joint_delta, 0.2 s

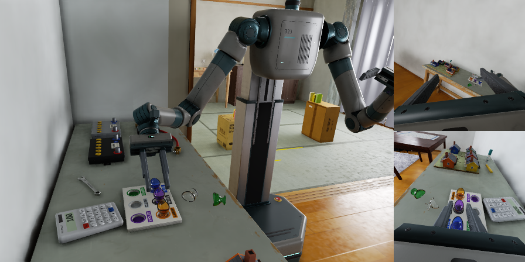R joints -8 29 46 92 63 -64 137, 503 -693 51, 82 0 -57, 0 -100 0, 42. L joints 20 13 -11 124 -107 64 -4, 568 0 328, 38 -92 -7, -83 -37 43, 128. Torso joints 758. Camera 1162 -811 443, -90 31 -32, 31 95 4

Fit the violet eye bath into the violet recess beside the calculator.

R504494487472504524475500 L499500500500500500499500
